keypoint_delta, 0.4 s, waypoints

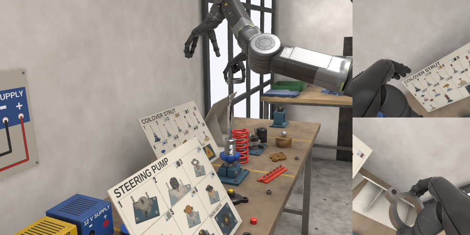R 287 216 1684, 0 100 0, -86 0 51, 69, tips 15 5 125, 23 89 125, 7 89 125, -10 43 55, -22 42 51. L 103 65 1319, 0 100 0, 88 0 -47, 96, tips 15 12 123, 21 -106 124, 4 -106 125, -13 -107 122, -28 -104 102. Base. Camera 567, -1 23 97, 100 5 0

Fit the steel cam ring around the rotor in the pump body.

R552629447494500520507500479t501523498i499489500m500489499r500500500l500500500 L500500499499500500499500499 B500500500
